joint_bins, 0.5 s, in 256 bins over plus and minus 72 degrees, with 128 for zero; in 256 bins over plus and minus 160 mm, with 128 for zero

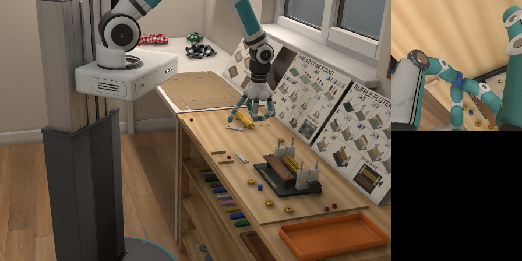R joints -40 40 111 2 29 83, 433 315 141, -1 1 -100, 71 -70 -1, 10, tips 0 -13 131, 90 -29 145, 8 11 131, -7 10 132, -89 -29 145. Torso joints 767. Base. Camera 838 -1255 792, -35 85 -40, 92 39 3

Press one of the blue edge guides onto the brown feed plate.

153 132 124 127 128 94 0 128 128 128 128 128 128 128 128 128 128 128 128 128 128 128 128 128 128 128
